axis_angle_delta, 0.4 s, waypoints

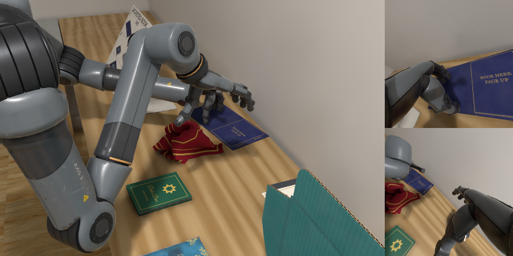R 451 -144 1014, 0 0 -100, 100 0 0, 96, tips 17 -36 107, 32 130 106, 6 131 108, -20 130 104. L 670 146 811, 5 3 -100, -88 -48 -6, 67, tips 17 -5 124, 27 -88 125, 6 -89 125, -16 -89 121. Base. Camera 18 -730 1448, 46 70 -54, 84 -54 1

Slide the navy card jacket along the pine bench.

right position: 0.0 0.0 0.0; thumb: 0.0 -0.1 -0.1; index: 0.0 0.1 0.1; middle: 0.0 0.0 0.0; ring: 0.0 -0.1 0.0
left position: -1.7 8.4 0.0; rotation: 0.43 -0.71 0.56 2.3; gripper: 6.8; thumb: 0.0 0.0 0.0; index: 0.0 0.1 0.0; middle: 0.0 0.0 0.0; ring: 0.0 0.0 0.0
base: 0.0 0.0 0.0
